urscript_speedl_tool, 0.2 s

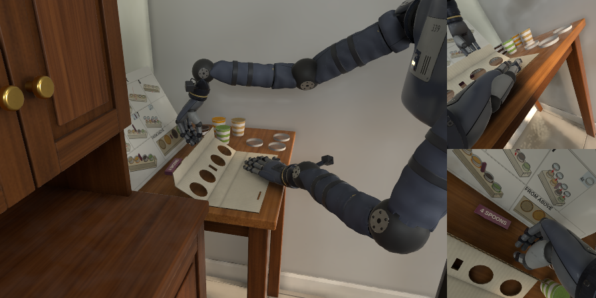R -94 440 1077, 33 92 -18, -90 37 24, 8, tips 15 35 124, 21 58 126, 4 58 125, -13 59 122, -28 61 109. L 149 553 980, -7 88 46, 55 42 -72, 30, tips 56 -104 74, 26 -143 97, 4 -155 101, -18 -148 93, -40 -127 79. Base. Camera 1302, 0 40 92, 100 1 0

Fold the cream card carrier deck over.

speedl(in_tool([-0.011, -0.005, 0.127, 0.42, -0.01, 0.03]), a=5) # right
rq_move(235) # right
set_thumb([0.000, 0.000, 0.000]) # right
set_index([0.000, 0.000, 0.000]) # right
set_middle([0.000, 0.000, 0.000]) # right
set_ring([0.000, 0.000, 0.000]) # right
set_little([0.000, 0.000, 0.000]) # right
speedl(in_tool([0.000, 0.000, 0.000, 0.00, 0.00, 0.00]), a=5) # left
rq_move(183) # left
set_thumb([0.000, 0.000, 0.000]) # left
set_index([0.000, 0.000, 0.000]) # left
set_middle([0.000, 0.005, 0.001]) # left
set_ring([0.000, 0.001, 0.006]) # left
set_little([0.003, 0.012, 0.012]) # left
set_base([0.000, 0.000, 0.00])
